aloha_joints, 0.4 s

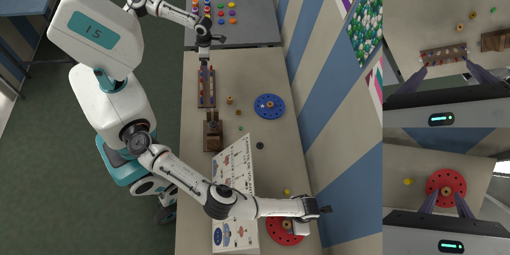R joints 105 72 -137 51 -64 68 6, 399 -680 64, 0 0 -100, -56 -83 0, 54. L joints 106 23 -109 84 107 -80 23, 510 105 187, 0 0 -100, -56 -83 0, 128. Torso joints 370. Base. Camera 43 -692 1226, 19 46 -87, 85 -52 -8
[1.858, 0.397, -1.895, 1.459, 1.865, -1.401, 0.397, 1.00, 1.825, 1.252, -2.399, 0.887, -1.116, 1.184, 0.106, 0.42, 0.370, 0.000, 0.000, 0.000]

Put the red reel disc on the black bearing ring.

[1.859, 0.398, -1.894, 1.458, 1.867, -1.403, 0.396, 1.00, 1.850, 1.239, -2.460, 0.884, -1.076, 1.168, 0.095, 0.42, 0.369, 0.000, 0.000, 0.000]
